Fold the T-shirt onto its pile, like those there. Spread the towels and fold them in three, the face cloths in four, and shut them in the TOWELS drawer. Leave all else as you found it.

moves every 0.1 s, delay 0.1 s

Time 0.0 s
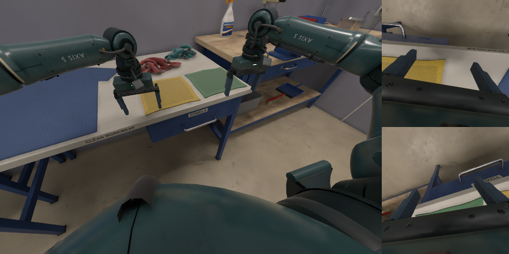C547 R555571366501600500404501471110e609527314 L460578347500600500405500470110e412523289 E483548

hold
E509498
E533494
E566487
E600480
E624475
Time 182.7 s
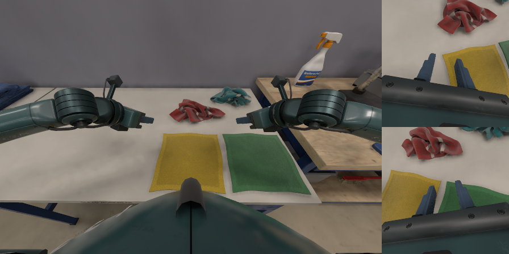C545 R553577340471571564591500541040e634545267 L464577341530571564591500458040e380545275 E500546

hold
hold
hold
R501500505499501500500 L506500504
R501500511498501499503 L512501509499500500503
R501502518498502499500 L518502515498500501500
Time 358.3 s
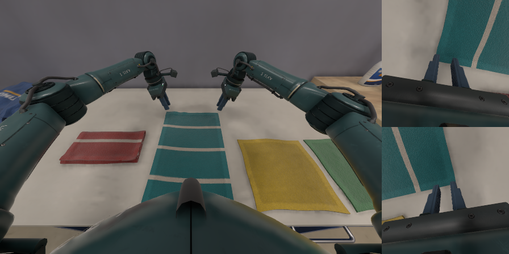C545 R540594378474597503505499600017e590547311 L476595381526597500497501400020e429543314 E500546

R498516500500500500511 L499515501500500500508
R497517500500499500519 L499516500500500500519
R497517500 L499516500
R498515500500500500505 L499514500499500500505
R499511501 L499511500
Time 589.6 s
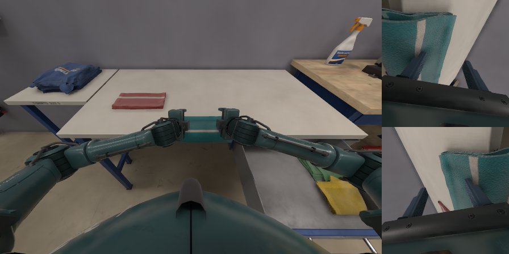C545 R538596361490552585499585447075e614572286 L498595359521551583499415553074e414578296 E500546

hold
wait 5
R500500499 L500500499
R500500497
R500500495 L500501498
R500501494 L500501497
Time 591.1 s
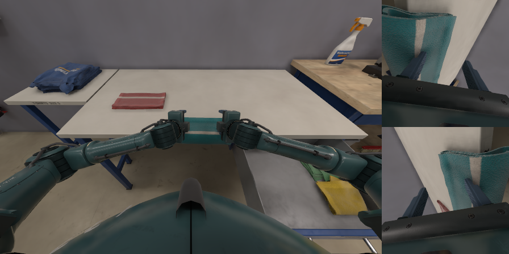C545 R538596358490552585499585447075e614572285 L498595358521551583499415553074e414578295 E500546

R500500500
hold
hold
hold
R500495500500500500503
R501489498500500499504
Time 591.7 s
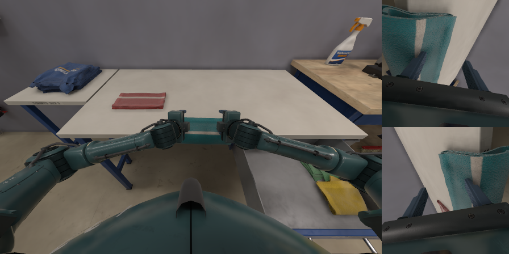C545 R538596357490552585499585447075e614572285 L498595358521551583499415553074e414578295 E500546

R501485493501500499500
R501485486502500499500
R500489477503501499500
R500495471503502499500
R500499468503502499500
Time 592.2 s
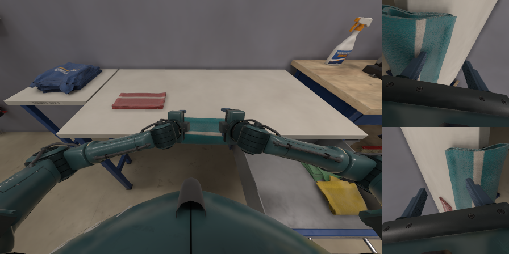C545 R538589350491550586500587450079e615571285 L498595358521552583500415553074e414578295 E500546

R501502468504503499503
R501509472506504498500
R500516476508505498500e495517492
R501523482510504498500
R501527489511503499500
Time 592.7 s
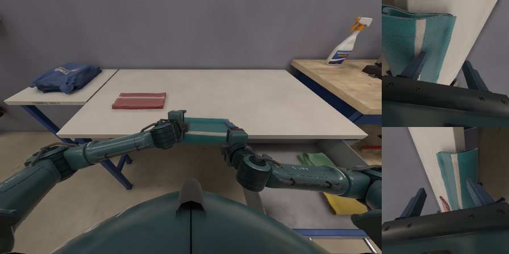C545 R539594335498540592500592460082e615577280 L498595358521552583500415553074e414578295 E500546

R501527496510502500500
R500524501509501500500
R500519503507500500503
R500514503505500500500
R501507502
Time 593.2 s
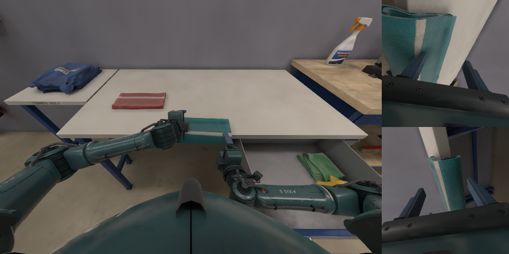C545 R539606333500524597500597476085e613585274 L498595358521552583500415553074e414578295 E500546

R500503501501500500500
R500500501
hold
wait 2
R501503502500500500504
R501507505501500500507
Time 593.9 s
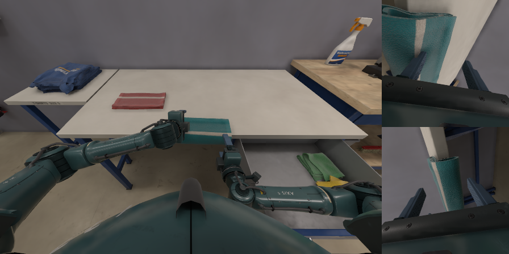C545 R539607334500523597500597477085e613585273 L498595358521552583500415553074e414578295 E500546

R501509510
R500509514501500500500e497499506
R500506520e496497509
R500504523e496497509
R500501522e496497508
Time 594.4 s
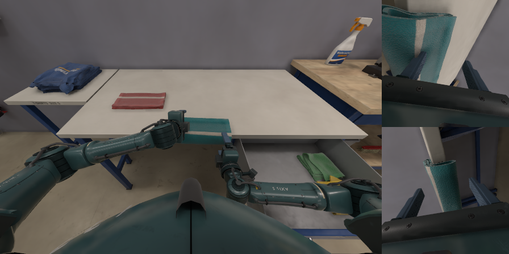C545 R539611340501521598500598479092e612585275 L498595358520552583500415553074e414578295 E500546

R499501519e497497507
R500500515
R500500511500500500488
R500497505
R500494501500500500481
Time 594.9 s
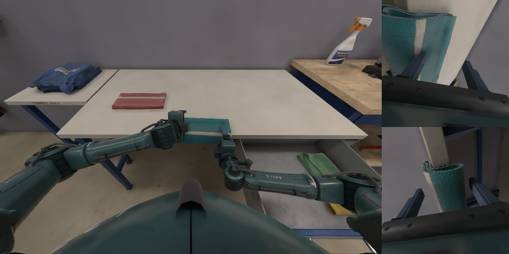C545 R539612349501521598500598479088e610584278 L498596358520551583500415553074e414578295 E500546

R500493498
R500494496500500500484
R500494495
R500495495500500500478
R500496496
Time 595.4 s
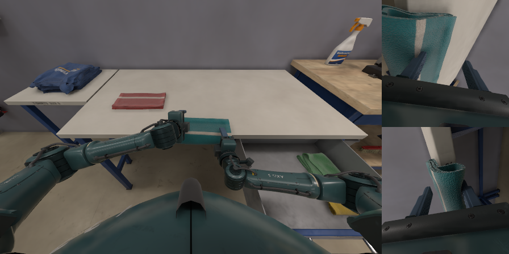C545 R539609348501521598500598479055e611583278 L498596358521552583500415553074e414578295 E500546

R500496496500500500476
R500497497
R500499498
hold
hold
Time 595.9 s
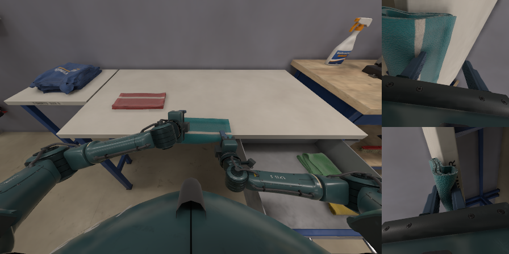C545 R539607347501521598500598479022e612583278 L498596358521551583500415553074e414578295 E500546

R500500500500500500490
R500500500500500500490
R500500500500500500493
R500500500500500500493
R500500500500500500493
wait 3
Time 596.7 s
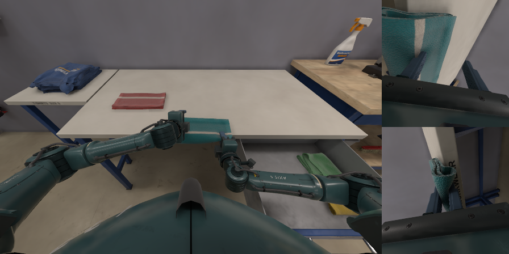C545 R539607347501521598500598479014e612583278 L498596358521551583499415553074e414578295 E500546

R500500500500500500494
R500500500500500500494
R500500500500500500494
R500500500500500500495
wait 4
L499496500500500500503
L499490498500500501505
L498485494501498502500
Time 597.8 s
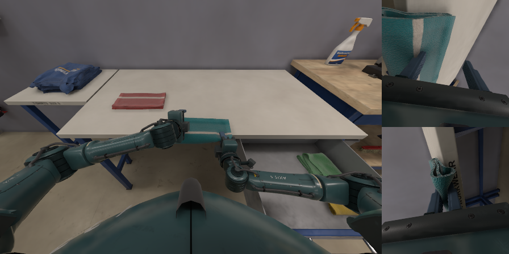C545 R539607347501521598500598479011e612583278 L497594357521552583500415553079e414578295 E500546

L498484489502497503500
L498488480503496502500
L498495473503496502500
L498498470502496502500
L498499470503496502505
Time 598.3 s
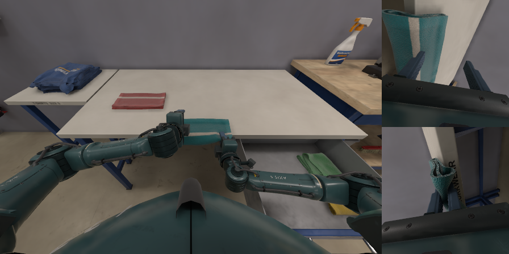C545 R539607347501521598500598479011e612583278 L496589347513549586500413549079e415578296 E500546

L498505472505495503500
L498511475506494503500
L498516480507494502500e509513495
L499522484508495502504e506512493
L499526491509497502500e502512491
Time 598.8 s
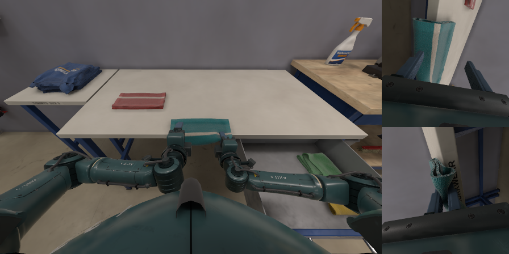C545 R539607347501521598500598479011e612583278 L495594334503540592500408540088e420584294 E500546

L499527496509499501503e499510490
L500527499509499500500
R500499500 L500523501508500500500
L500518502505500500500
L499513503503500500500
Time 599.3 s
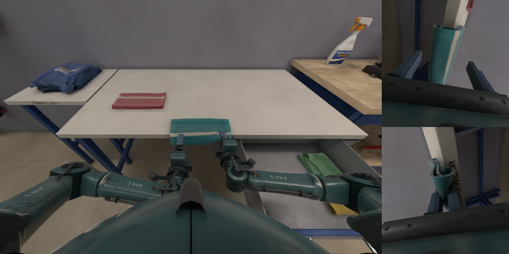C545 R539607347501521598500598479011e612583278 L495607333501525597500403525091e420590289 E500546

L500507501
L500502500
hold
hold
L501501504501500500500
L501503509
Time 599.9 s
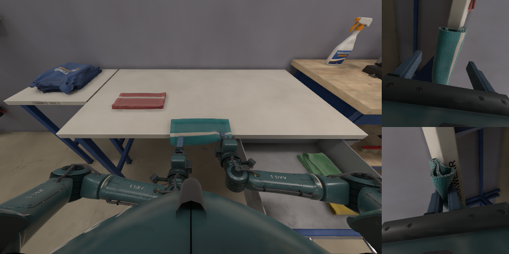C545 R539607347501521598500598479011e612583278 L495610333501523597500403523091e420591288 E500546

L501503514501500500500
L501503517501500500500
L501502520
L500501521e501493508
L500501521
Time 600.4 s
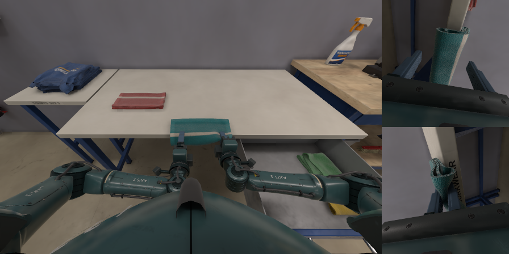C545 R539607347501521598500598479011e612583278 L496611342501521598500402521091e421590289 E500546

L501501520
L501500515
L500499510500500500489
L500498504
L500496501500500500482
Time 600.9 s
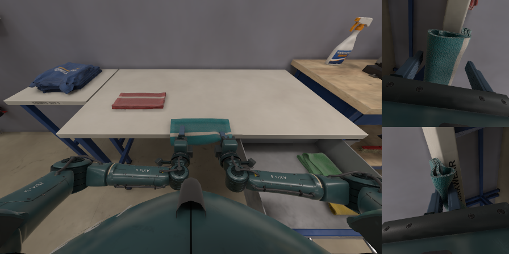C545 R539606347501521598500598479011e612583278 L496611350501521598500402521081e421587292 E500546

L500495498
L500494496500500500484
L500494495
L500494495500500500479
L499495496
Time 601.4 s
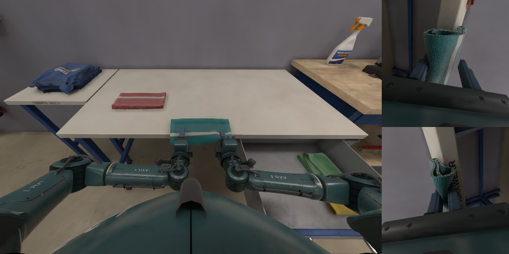C545 R539606347501521598500598479011e612583278 L496608348501521598500402521051e421587292 E500546

L500496496500500500476
L500497497
L500498498
L500499499500500500497
hold
